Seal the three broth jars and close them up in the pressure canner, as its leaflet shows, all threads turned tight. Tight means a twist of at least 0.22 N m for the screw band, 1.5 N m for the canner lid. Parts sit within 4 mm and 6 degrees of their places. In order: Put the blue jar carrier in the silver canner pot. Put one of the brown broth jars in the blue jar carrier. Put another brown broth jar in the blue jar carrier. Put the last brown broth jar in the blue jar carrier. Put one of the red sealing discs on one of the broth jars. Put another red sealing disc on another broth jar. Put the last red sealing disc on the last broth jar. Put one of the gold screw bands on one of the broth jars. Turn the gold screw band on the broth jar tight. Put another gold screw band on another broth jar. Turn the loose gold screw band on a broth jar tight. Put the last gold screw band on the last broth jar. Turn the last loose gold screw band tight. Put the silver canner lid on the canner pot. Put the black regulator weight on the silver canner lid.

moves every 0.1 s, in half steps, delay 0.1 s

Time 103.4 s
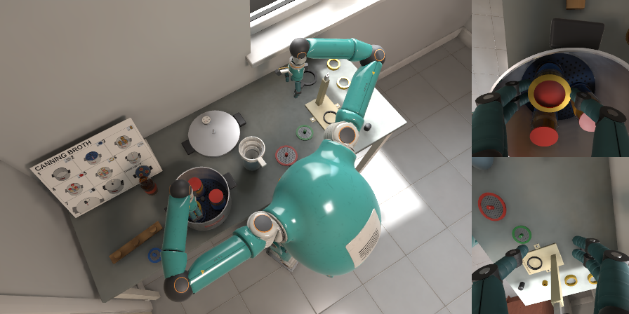C566 R547801463500600500477500597069t500456645i512543647m488543647e618765469 L442827340500600500446500584057t500537645i512464646m488463646e446770265

L500500500500500500500t500502500i500498500m500498500
L500488500t500503500i500497500m500497500
L500474500t500503500i500496500m500496500
L500466500t500503500
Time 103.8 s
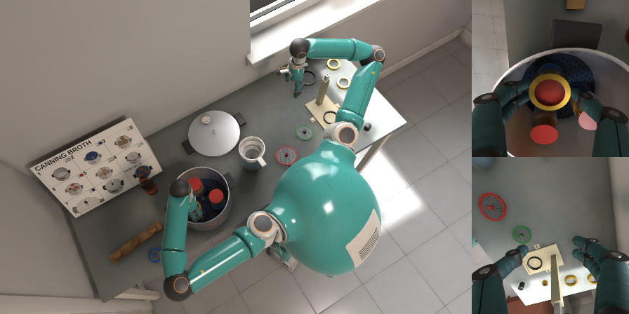C566 R547801463500600500477500597069t500456645i512543647m488543647e618765469 L442825340500600500446500584064t500541645i512461646m488459646e446770265

L500466500m500499500
L500478500
hold
hold
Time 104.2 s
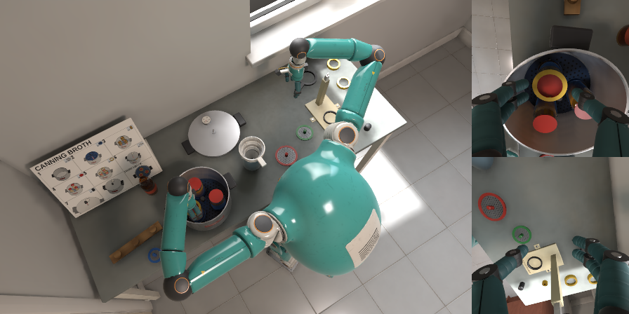C566 R547801463500600500477500597069t500456645i512543647m488543647e618765469 L442820340500600500446500584067t500543645i512459646m488458646e446770266

hold
L500500500500452500500t500491500i500509500m500509500
L502498500500404500500t500488500i500512500m500512500
L502498500500386500500t500498500i500502500m500502500
L500500500500384500500t500491499i500507500m500507500
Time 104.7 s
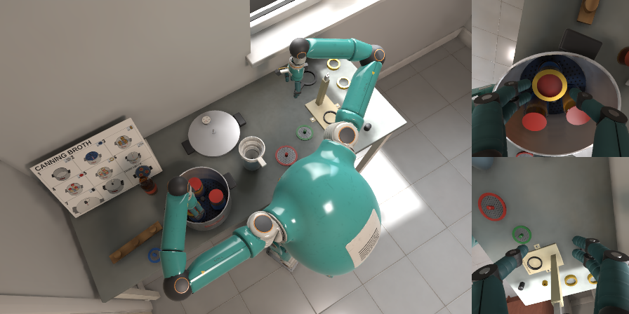C566 R547801463500600500477500597069t500456645i512543647m488543647e618765469 L442820340500600500414500552051t500534645i512466646m488466646e446770266

L500500500500382500500t500497500i500504500
L500500500500382500500t500490498i500507499m500507499
L500500500500384498500t500499500i500502500m500502500
L500500500502384500500t500494500i500504500m500504500
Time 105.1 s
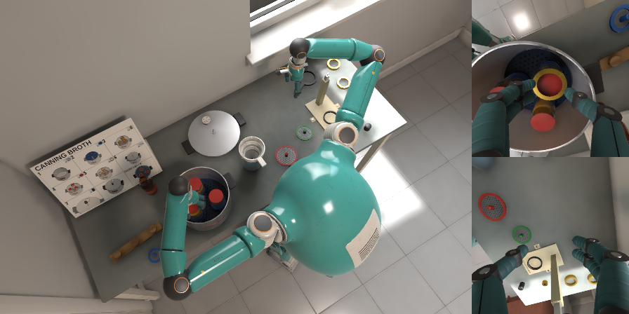C566 R547801463500600500477500597069t500456645i512543647m488543647e618765469 L442820340500600500406499467041t500529644i512471646m488471646e446770266

L500506500502384500500t500503502i500499501m500500501
L500510500500392500500t500502501
L500506500500432500500
L500502500500476500500m500499500
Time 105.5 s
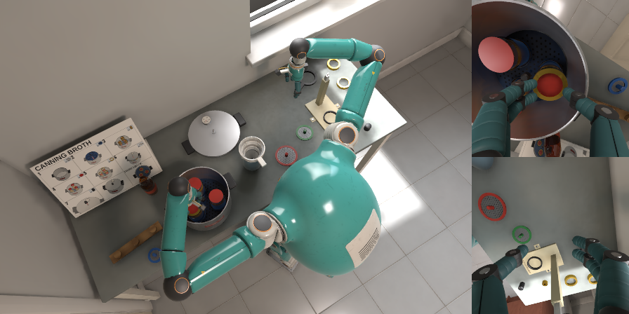C566 R547801463500600500477500597069t500456645i512543647m488543647e618765469 L442821340500600500458500409041t500529646i512471647m488471647e446770266

Lt500501500
hold
hold
L500512498504500498500
L500524496506502496500
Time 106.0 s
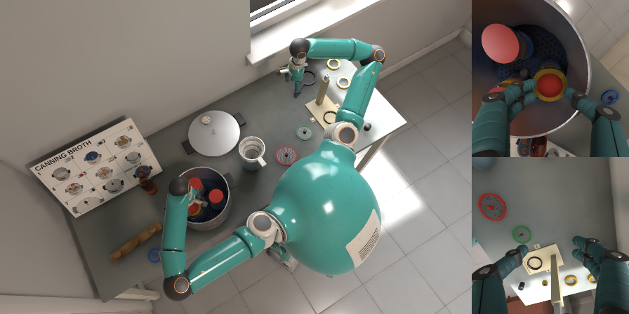C566 R547801463500600500477500597069t500456645i512543647m488543647e618765469 L442821340500600500462500408043t500531645i512471647m488471647e447770265

L500526496504516498500
L498524498502534500500
L498524500498568500500
L498524500498598500500
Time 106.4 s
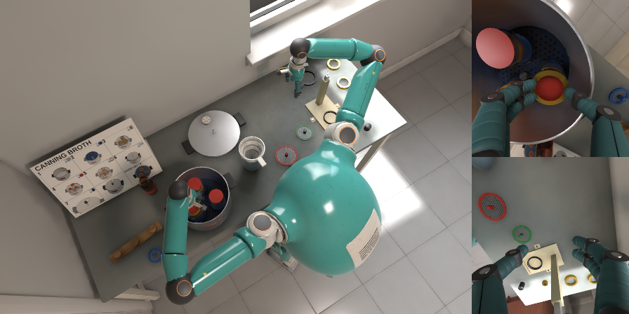C566 R547801463500600500477500597069t500456645i512543647m488543647e618765469 L442824339501600504446504416043t500531645i512470646m488471646e448770263

L498524500498612500500
L498524500496614500500t500498500i500501500m500501500
L498524500496614500500t500495499i500503500m500504500
L498524500498614500500t500493499i500505500m500505500
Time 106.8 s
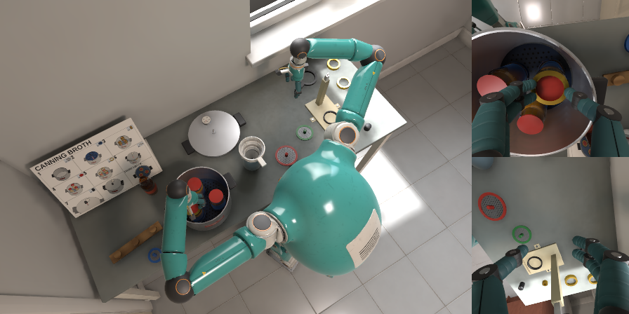C566 R547801463500600500477500597069t500456645i512543647m488543647e618765469 L442824340503600501402503482043t500531645i512470645m488471646e446771265

L498524500498616500500t500492499i500506500m500506500
L498522500498616502500t500492499m500507500
L498522500498614502500t500494499m500506500
L500524500498614502500
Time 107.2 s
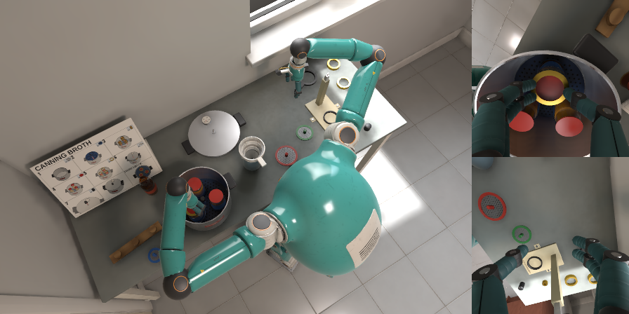C566 R547801463500600500477500597069t500456645i512543647m488543647e618765469 L442824340503600498422503562041t500528645i512470645m488471645e445772267

L500524500500616502500t500495499i500505500m500505500
L500524500500616500500t500496499i500504500e502496500
L500524500500614500500m500504500
L500522500500614500500t500496500
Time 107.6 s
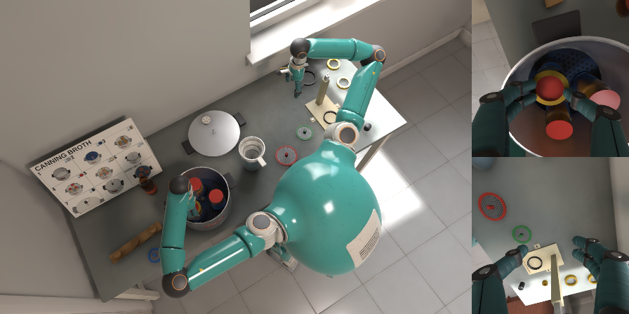C566 R547801463500600500477500597069t500456645i512543647m488543647e618765469 L442824340500600496495504600041t500529644i512470645m488471645e444771268

L500522498500616500500t500495500i500505500m500505500
L500522498500616500500
L500522498500614500500
L500522498500614500500
